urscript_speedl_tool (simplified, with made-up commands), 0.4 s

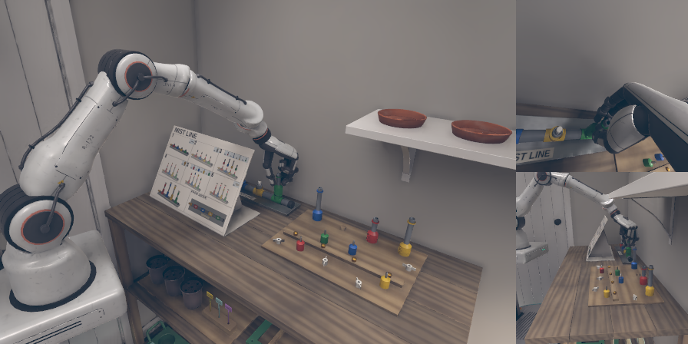R 85 528 1092, 0 100 -1, 92 0 39, 17, tips 21 46 177, 34 84 178, 8 85 178, -15 61 81, -31 59 74. Base. Camera 639, 1 41 91, 100 -2 0

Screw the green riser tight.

speedl(in_tool([-0.002, -0.001, 0.000, 0.01, 0.00, -0.75]), a=5)
rq_move(214)
set_thumb([0.002, 0.002, 0.000])
set_index([0.000, 0.003, 0.000])
set_middle([0.003, 0.001, 0.000])
set_ring([0.001, -0.008, 0.024])
set_little([0.003, -0.010, 0.018])
set_base([0.000, 0.000, 0.000])
